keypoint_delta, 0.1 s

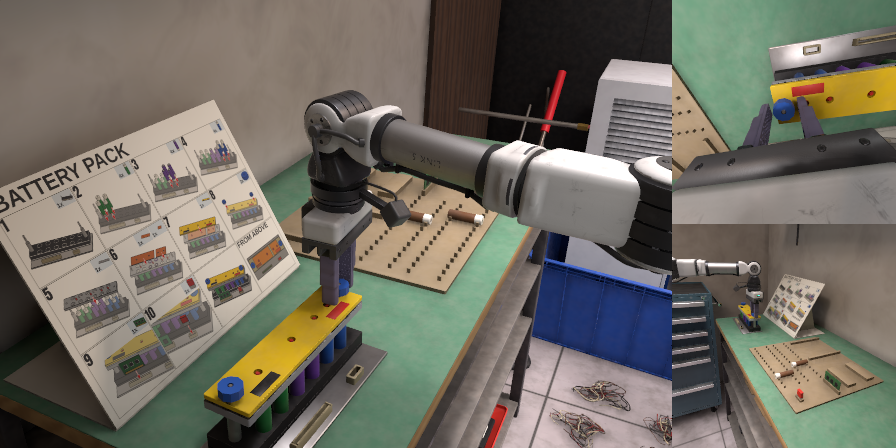R 3 461 727, -1 100 0, -43 0 -90, 36. Base. Camera 557, 0 45 89, 100 0 0

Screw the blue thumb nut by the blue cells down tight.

R500500500480501505520501495
